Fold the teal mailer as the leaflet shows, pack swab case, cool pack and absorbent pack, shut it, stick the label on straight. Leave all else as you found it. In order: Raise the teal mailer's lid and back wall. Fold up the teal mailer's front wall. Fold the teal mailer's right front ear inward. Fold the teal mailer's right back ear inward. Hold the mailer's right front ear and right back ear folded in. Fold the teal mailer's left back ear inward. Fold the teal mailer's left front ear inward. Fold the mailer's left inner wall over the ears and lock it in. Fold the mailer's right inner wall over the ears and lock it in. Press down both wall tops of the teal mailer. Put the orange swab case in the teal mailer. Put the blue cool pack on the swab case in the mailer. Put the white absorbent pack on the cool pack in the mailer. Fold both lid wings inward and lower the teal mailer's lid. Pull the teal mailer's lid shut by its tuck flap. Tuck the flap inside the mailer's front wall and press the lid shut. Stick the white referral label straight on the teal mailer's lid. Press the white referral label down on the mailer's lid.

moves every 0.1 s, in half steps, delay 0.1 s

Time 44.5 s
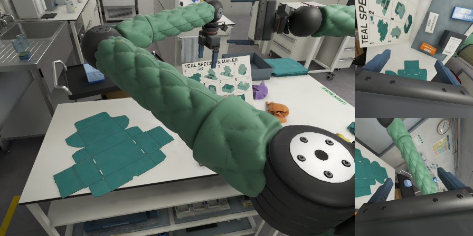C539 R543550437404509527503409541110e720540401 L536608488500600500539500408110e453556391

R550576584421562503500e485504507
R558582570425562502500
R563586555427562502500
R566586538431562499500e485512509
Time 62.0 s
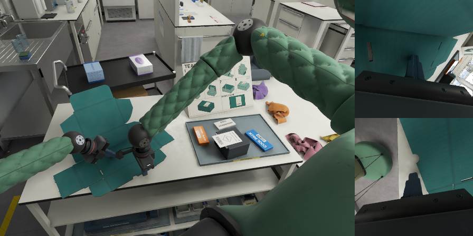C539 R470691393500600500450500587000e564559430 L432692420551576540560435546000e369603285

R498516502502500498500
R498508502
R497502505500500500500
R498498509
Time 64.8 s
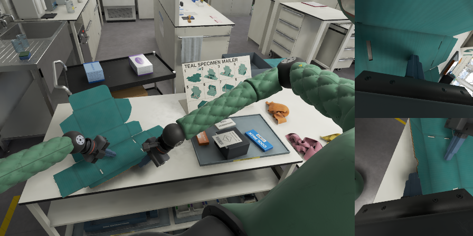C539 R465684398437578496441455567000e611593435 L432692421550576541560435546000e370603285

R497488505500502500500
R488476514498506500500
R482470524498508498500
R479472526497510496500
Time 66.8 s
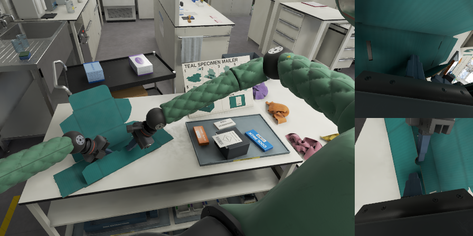C539 R449681419439579498444458572000e597584436 L432692421550576541560435546000e369603285

R520482476
R527482469
R531488462
R531496460
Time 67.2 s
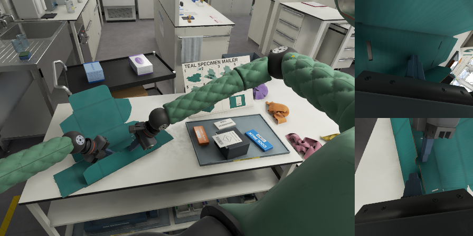C539 R453678414438579499444458572000e601584437 L432692421550576541560435546000e369603285

R529504462e508512499
R526508467e508512499
R525512469e506520497
R523516471e506522497
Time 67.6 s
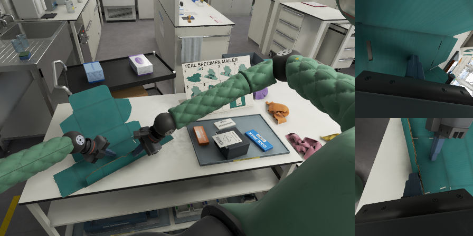C539 R458679407438579499444458572000e605587436 L432692421550576541560435546000e369603285

R523512479491508498500e506520497
R523508492478524492500e506516497
R523506502469536488500e506516497
R523504504465540486500e506516497
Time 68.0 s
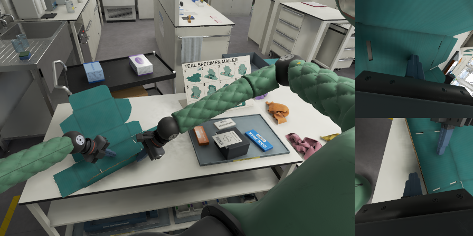C539 R462682404441581497451467581000e609591436 L432692421550576541560435546000e369603285

R523504504465540486500e506516497
R523502504465540486500e506514497
R523502504465540486500e507516497
R523502504465540486500e509518496
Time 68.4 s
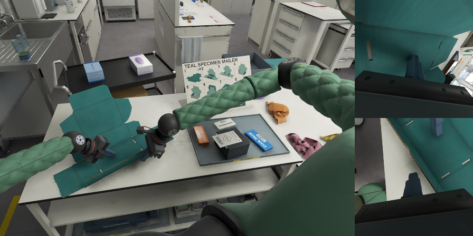C539 R467683405448585492475494597000e612594435 L432692421550576541560435546000e369603285

R523502502465540488500e509518496
R523502502465540488500
R521502502465540486500
R521502504465538486500
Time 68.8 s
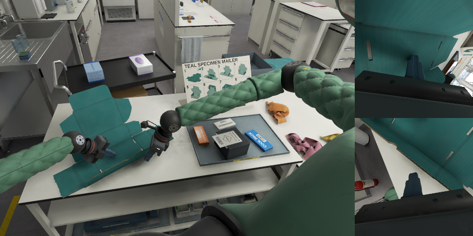C539 R471684406452587485505520598000e616597434 L432692421550576541560435546000e369603285

R521500504465540486500
R523500502465540486500
R523502502465540486500e511518494
R521502504465540488500e511518494
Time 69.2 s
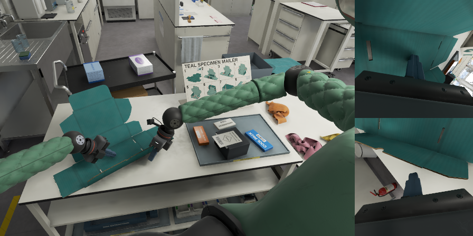C539 R475684407456586476534541584000e620600433 L432692421550576541560435546000e369603285

R524500510465540486500e517520493
R527502513465540486500e521522492
R537504532470534489500e527520491
R548510560482520493500e537514491
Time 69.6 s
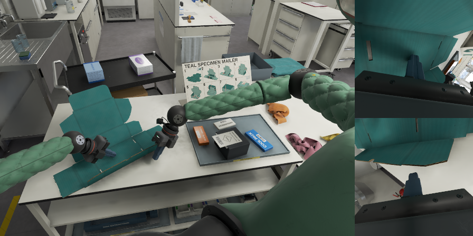C539 R480685409456583467560555558000e625603432 L432692421550576541560435546000e369603285

R547510564491510498500e533510492
R527504534
R507500507
R500498498500500500500
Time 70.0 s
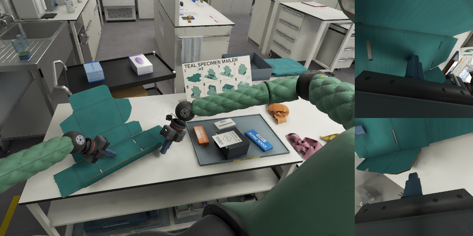C539 R487687419455582465565557550000e632604431 L432692420550576541560435546000e369603285

hold
hold
hold
R482494524
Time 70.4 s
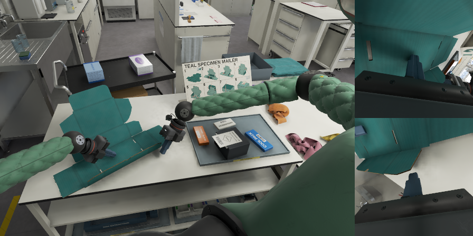C539 R486687419455582465565557550000e632604431 L432692420551576541560435546000e369603285

R461492550500498500500
R451492562502498498500
R451498562e428506507
R442500550505500495500e416500508
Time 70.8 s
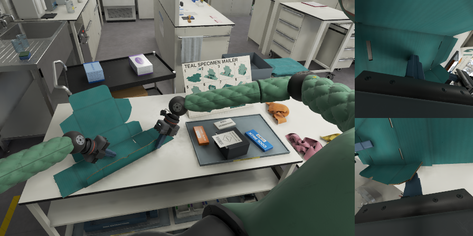C539 R479686429456583465565556551000e625605431 L432692420551576541560435546000e369603285

R435506535507500493500e405500506
R428506507509500492500e401498502
R428506487509500492500
R438508461510500490500
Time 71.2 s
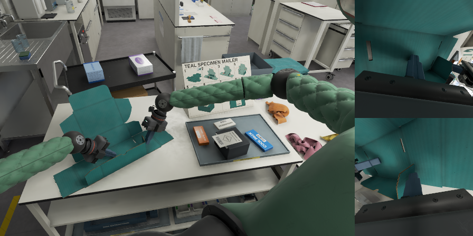C539 R465688434460586468567551554000e609604433 L432692420551576541560435546000e369603285

R455508445508500490500
R474506440507500493500
R491504451505502495500e465494498
R500500478
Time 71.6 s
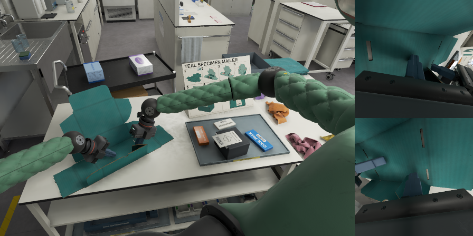C539 R456690424466590473570544556000e596602433 L432692420551576541560435546000e369603285

R503496507500500502500
R514494540497500505500
R528490560493500507500
R548488558492500510500
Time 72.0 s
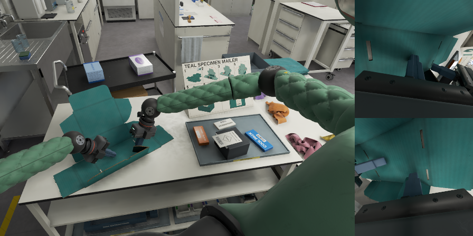C539 R457689427465589472570545555000e596601433 L432692420551576541560435546000e369603286

R559488552492500512500e555520498
R551490566488500514500
R535492589485500519500
R520496604484500521500
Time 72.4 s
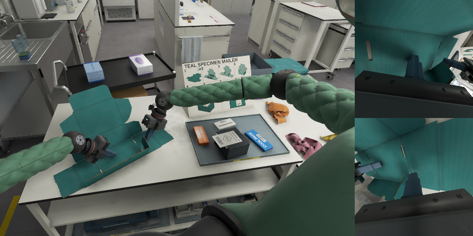C539 R467687441457583466565555552000e608604433 L432692420551576541560435546000e369603285

R508496604484500521500e476552482
R480496601485500519500e434544484
R451494595487500517500e393536482
R431498586488500514500e359534474
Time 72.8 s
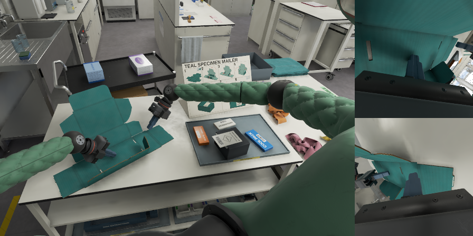C539 R466687463446572456556569545000e607614430 L432692420551576541560435546000e369603285

R424496573490502514500e344522470
R425498524e369514474
R429496481499500504500e404508475
R456496470
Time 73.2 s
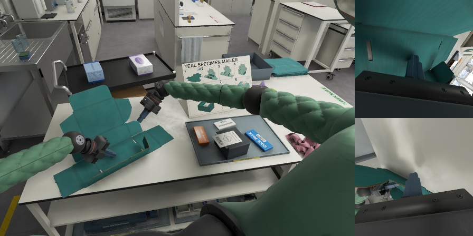C539 R449687472440564452550576540000e581618425 L432692420551576541560435546000e369603285

hold
hold
hold
hold
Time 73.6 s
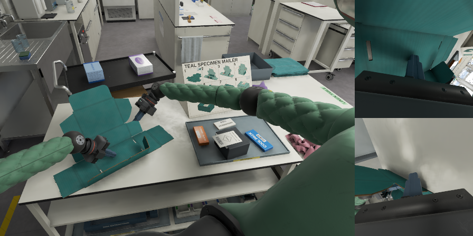C539 R447687471440564452550576540000e580618425 L432692420551576541560435546000e369603285

hold
hold
R500496498
hold
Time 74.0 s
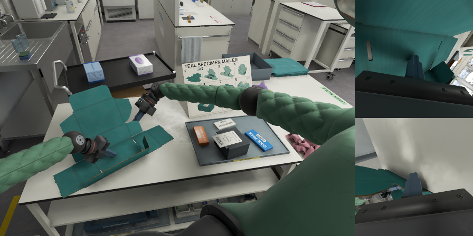C539 R446687471440565452550576541000e579618425 L432692420551576541560435546000e369603285

hold
hold
R523494471
R545492445
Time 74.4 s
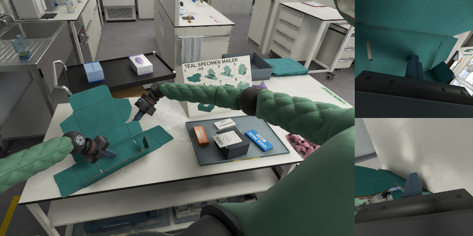C539 R446687470440565452550576541000e579618424 L432692420551576541560435546000e369603285

R559494436502502500500e583508511
R554500433506500499500e573502509
R540504429516500499500e563494509
R521502427526500497500
